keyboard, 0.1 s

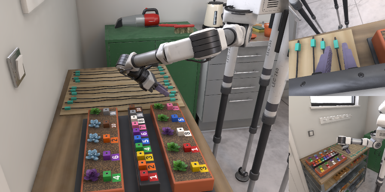R 87 549 1028, 76 64 11, 14 0 -99, 24. Base. Camera 609, -1 48 87, 100 1 0

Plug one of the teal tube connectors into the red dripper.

> d7 f11 w3
